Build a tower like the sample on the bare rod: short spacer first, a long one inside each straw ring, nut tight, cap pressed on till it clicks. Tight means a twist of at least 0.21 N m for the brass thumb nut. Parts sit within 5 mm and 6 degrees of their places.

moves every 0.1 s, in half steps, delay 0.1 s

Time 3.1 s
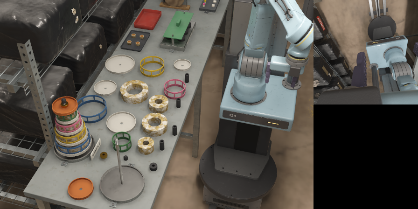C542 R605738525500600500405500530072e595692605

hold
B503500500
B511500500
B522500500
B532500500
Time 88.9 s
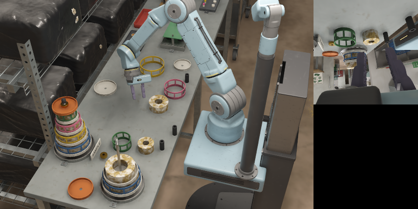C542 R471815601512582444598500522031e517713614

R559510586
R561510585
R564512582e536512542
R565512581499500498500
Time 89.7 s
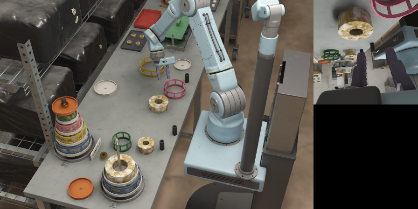C542 R498819638512582444598500521031e532718630

R568518577
R568520577
R564524574
R558526571
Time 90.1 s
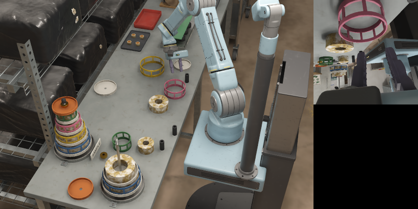C542 R514823655512582444598500522031e539723638

R544522561
R528518544e519526526
R515510524
hold
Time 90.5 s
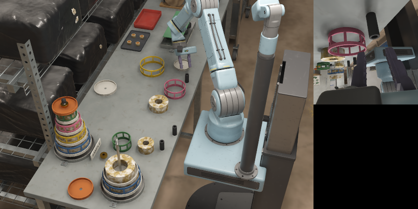C542 R524828669512582444598500521031e544730646

hold
hold
R504512482
R507522467
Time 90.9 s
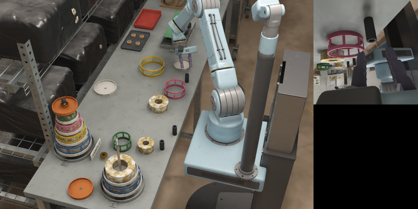C542 R524828670513582444598500521031e544730646

R506526472
R502530487
R503528496
R504522500
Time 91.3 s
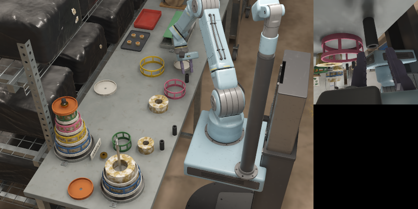C542 R525834664513582444598500522031e544731647

R504512500
hold
R500500500
hold
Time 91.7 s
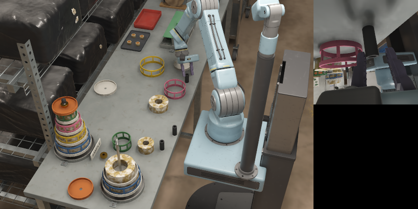C542 R526837664513582444598500522031e544733648

R500500500500500500482
R500500500
hold
hold
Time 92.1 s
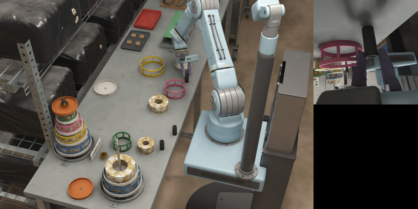C542 R526837664513582444598500521020e544733648

hold
hold
R500496500500500500490
R499476498
R495454491
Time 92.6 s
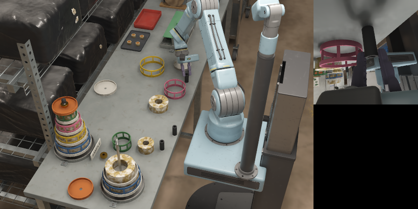C542 R526836664513582444598500521019e544732648

R488440473
R477434453
R468438435
R461444423
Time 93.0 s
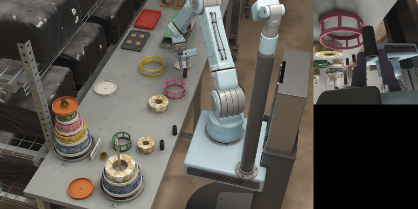C542 R523823657512582444598500521019e544723640

R458450416
R458456412
R458460412e495460444
R456462413
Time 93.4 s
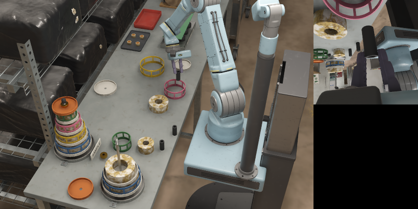C542 R513813638513582444598500521019e541711626

R455464411
R457466410
R457466410
R456466408
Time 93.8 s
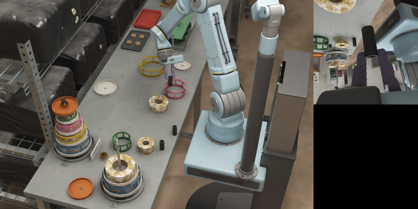C542 R504805618513582444598499522019e539704613

R454468409
R456470408
R457470410
R455470411
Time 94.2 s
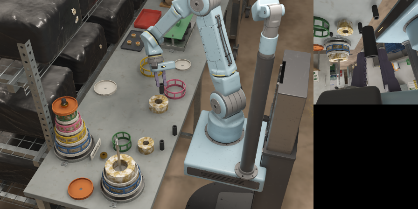C542 R494798598513582444598499522019e538699601

R454470409
R454470409
R456470408e496494471
R457470410
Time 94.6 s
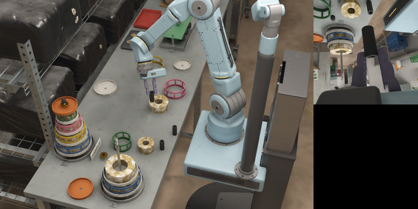C542 R484791578513582444598499522019e536696591

R454470409
R454470409
R454470409
R456470408
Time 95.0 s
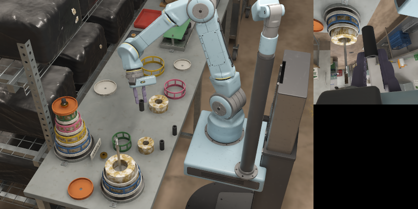C542 R474785557513582444598499522019e534695585

R456470408
R455468411
R455468411
R455466411
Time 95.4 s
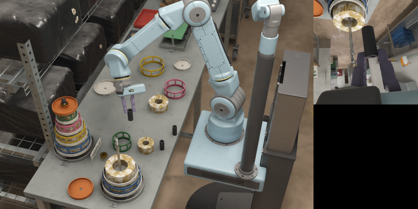C542 R464778537513582444598499522019e528696580

R459466413
R461466421
R469470437
R479478457e478510493
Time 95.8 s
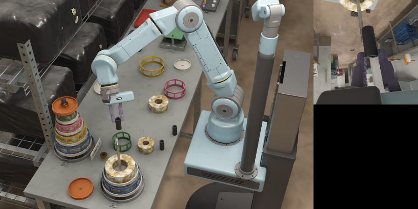C542 R455770519513582444598500522019e520699575

R491488480
hold
hold
hold
